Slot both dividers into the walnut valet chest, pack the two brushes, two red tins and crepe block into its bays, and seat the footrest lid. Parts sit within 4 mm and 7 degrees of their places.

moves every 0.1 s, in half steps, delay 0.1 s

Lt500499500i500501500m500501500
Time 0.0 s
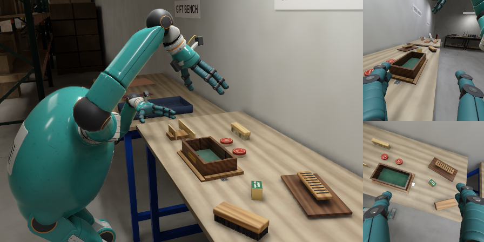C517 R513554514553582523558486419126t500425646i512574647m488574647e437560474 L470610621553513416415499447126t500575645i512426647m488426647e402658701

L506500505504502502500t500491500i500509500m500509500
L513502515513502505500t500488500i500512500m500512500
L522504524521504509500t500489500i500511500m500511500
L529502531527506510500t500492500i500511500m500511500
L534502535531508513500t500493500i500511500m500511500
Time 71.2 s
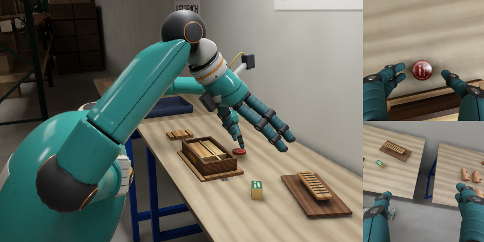C517 R528554410555582517548486413126t500425646i512574647m488574647e449560379 L552631591530595502506500400073t500545645i512455647m488455647e468578625

L498542501499500498500
L500530500
L500516500
hold
hold
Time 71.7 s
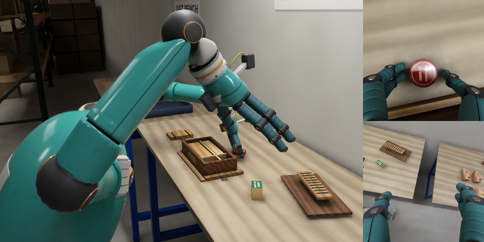C517 R528554410555582517548486413126t500425646i512574647m488574647e449560379 L552639592531595501506499400073t500545645i512455647m488455647e468582626

hold
Lt500495500i500505500m500505500
hold
Lt500495500m500505500
Lt500495500i500505500m500505500
Lt500495500i500505500m500505500
Lt500495500i500505500m500505500
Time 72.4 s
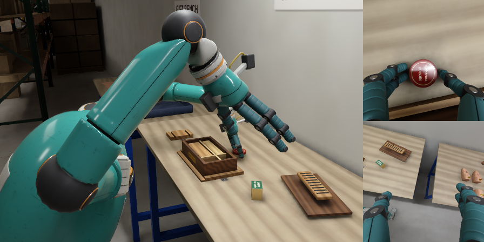C517 R528554410555582517548486413126t500425646i512574647m488574647e449560379 L552639592531595501506499400061t500539646i512461647m488461647e468582626

Lt500495500i500505500m500505500
Lt500495500i500505500m500505500
Lt500495500i500505500m500505500
Lt500501500i500501500m500500499
Lt500492498i500505499m500505499
Lt500484496i500511498m500511498
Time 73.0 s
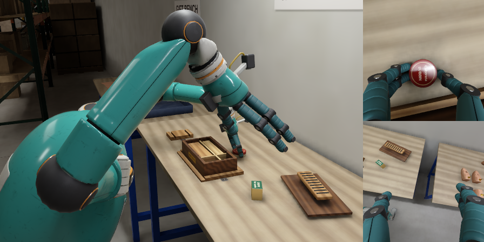C517 R528554410555582517548486413126t500425646i512574647m488574647e449560379 L552639592531595501506499400051t500534646i512467647m488466646e468582626

Lt500478494i500516496m500516497
Lt500480495
L500498500t500480494i500517496m500517496
L500494500m500517497
L500484500
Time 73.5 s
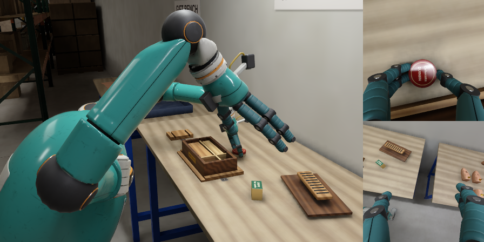C517 R528554410555582517548486413126t500425646i512574647m488574647e449560379 L552639592531595501506499400048t500532645i512467647m488467646e468582625

L500472500
L499452498
L498430497
L488418486500506500500
L471420469501514502500e489460498
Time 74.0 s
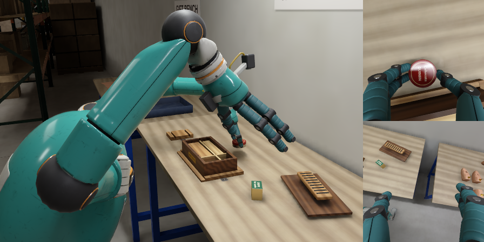C517 R528554410555582517548486413126t500425646i512574647m488574647e449560379 L551624590531595501504499400048t500532645i512467647m488467647e467576625

L455438453501520502500e487466502
L445462439502526499500e483476507
L437484432500530500500
L435496428501530502500
L436500430500530500500
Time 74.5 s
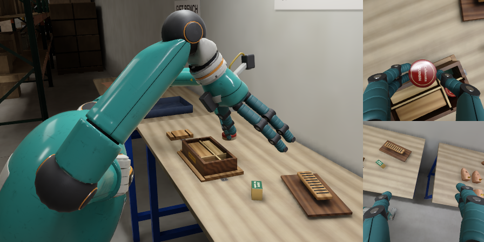C517 R528554410555582517548486413126t500425646i512574647m488574647e448560379 L536615574530595494480501402048t500532645i512467647m488467647e463570626

L435502428498530501500
L437504432500530503500
L442508435500528500500
L457518449500522500500e504496495
L474528470498512501500e503502498
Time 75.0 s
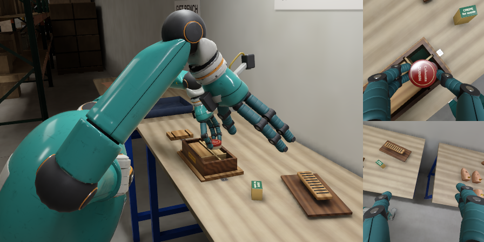C517 R528554410555582517548486413126t500425646i512574647m488574647e449560379 L521617556528595487456501410048t500532645i512467647m488467647e464569626

L488524486498506501500
L497512495
hold
hold
L498510501501500502500
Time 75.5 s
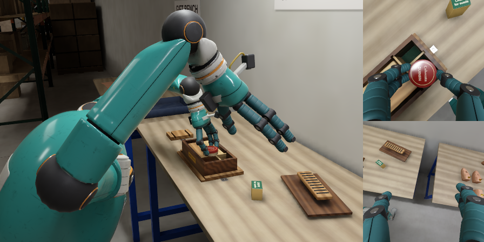C517 R528554410555582517548486413126t500425646i512574647m488574647e448560379 L519620554527595486454500411048t500532645i512467647m488467647e464570626

L497520502
L498524501
L500518500
L500510500
hold
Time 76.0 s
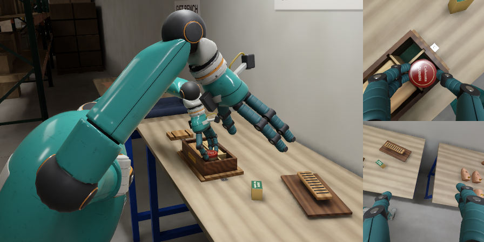C517 R528554410555582517548486413126t500425646i512574647m488574647e448560379 L519625554527595486454500411048t500532645i512467647m488467647e465572626

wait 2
Lt500490498i500508499m500508499
Lt500501500i500501500m500501500
Lt500502500i500499500m500499500
Lt500502500i500497500m500497500
Lt500502500i500496500m500496500
Lt500508500i500492500m500492500
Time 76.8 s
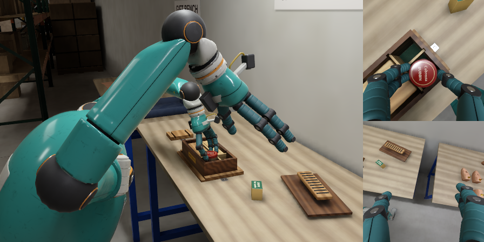C517 R528554410555582517548486413126t500425646i512574647m488574647e448560379 L519625554527595486454500411054t500535645i512465647m488464647e465572626

Lt500511500i500490500m500491500
hold
hold
hold
hold
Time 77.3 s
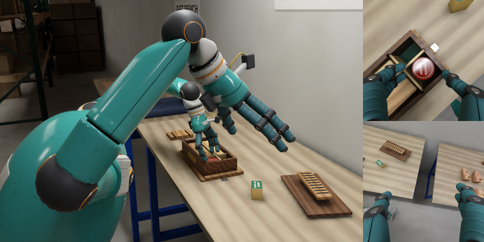C517 R528554410555582517548486413126t500425646i512574647m488574647e448560379 L519625554527595486454500411074t500546645i512455647m488456647e465572626

hold
L502480503504500499500t500508500i500492500m500491500
L507464507507498500500t500513500i500487500m500486500
L515466511513498498500
L520482518519498499500
L524492520523498498500
L525494522523500498500
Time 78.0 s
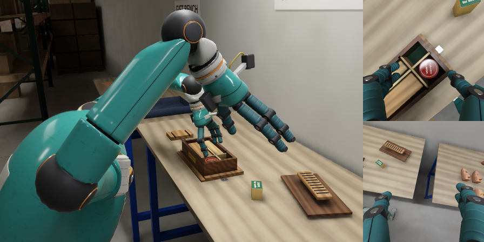C517 R528554410555582517548486413126t500425646i512574647m488574647e448560379 L523619559528596500455513412099t500558645i512443647m488442647e468568622

L524494520522500497500
L522498521522498497500
L520504518520498498500
L518512515516498498500
L510522508509500499500
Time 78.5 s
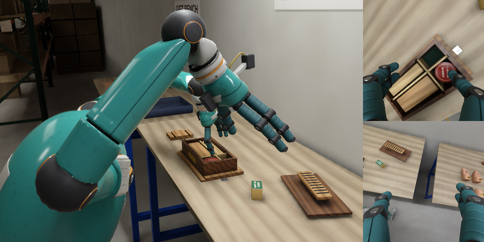C517 R528554410555582517548486413126t500425646i512574647m488574647e448560379 L528619564529594517456529415100t500559645i512443647m488442647e472566617

L502528503
L500526500
L498520501
L498512501
L497510502
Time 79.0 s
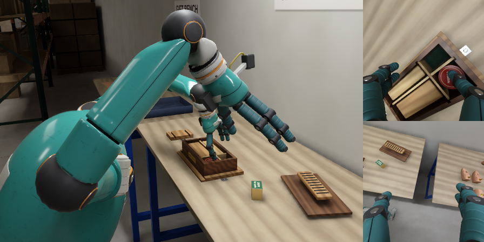C517 R528554410555582517548486413126t500425646i512574647m488574647e448560379 L529624564530594519456531415099t500558645i512443647m488442647e472569617

L495510503
L495508503t500502501
L493508505
L493508505
L493510505t500503500
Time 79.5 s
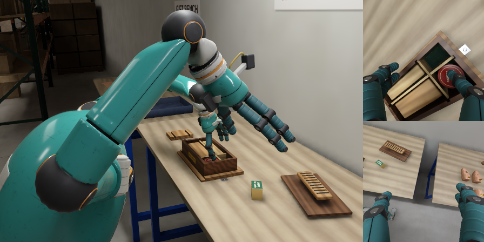C517 R528554410555582517548486413126t500425646i512574647m488574647e448560379 L528624565529594518456530415099t500558646i512443647m488442647e472569618

L493510505
L493510505
L493510505
L493510505
hold
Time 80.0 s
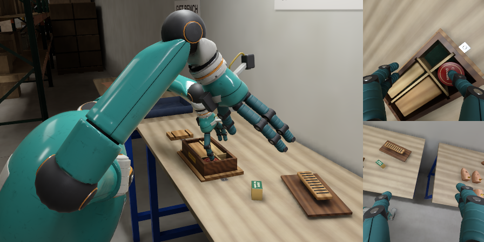C517 R528554410555582517548486413126t500425646i512574647m488574647e448560379 L527624565529594518456530415100t500559646i512443647m488442647e471568619

L495510503
L493510505
L493510505
L493510505t500502499
L493510505
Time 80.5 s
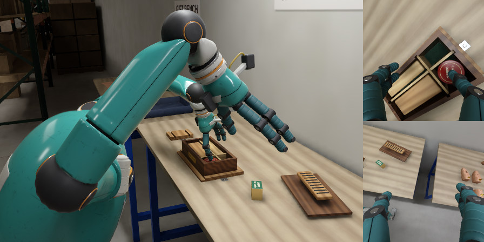C517 R528554410555582517548486413126t500425646i512574647m488574647e448560379 L526624566529594518456530415100t500559646i512443647m488442647e470568619

L493510505e497492500
L493510505e499496498
L493508505
L493508505
L493508505t500501501
